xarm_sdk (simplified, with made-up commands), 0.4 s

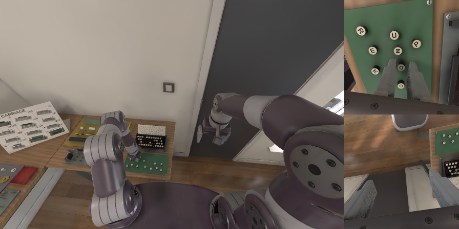R 322 -139 442, 0 0 -100, 0 100 0, 94. L 365 299 30, -1 0 -100, 95 -31 0, 22. Base. Camera 21 8 929, 67 6 -74, 9 -100 0
right.set_servo_cartesian([321.8, -138.7, 442.0, -180.0, -0.1, -180.0])
right.set_gripper_position(850)
left.set_servo_cartesian([365.2, 298.7, 29.8, -179.7, 0.4, 72.0])
left.set_gripper_position(199)
base.move(0.0, 0.0, 0.0)

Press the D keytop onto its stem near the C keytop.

right.set_servo_cartesian([321.6, -138.8, 441.8, -180.0, -0.2, -180.0])
left.set_servo_cartesian([365.3, 298.6, 27.8, -180.1, 0.2, 70.0])
base.move(-0.1, 0.0, 0.0)
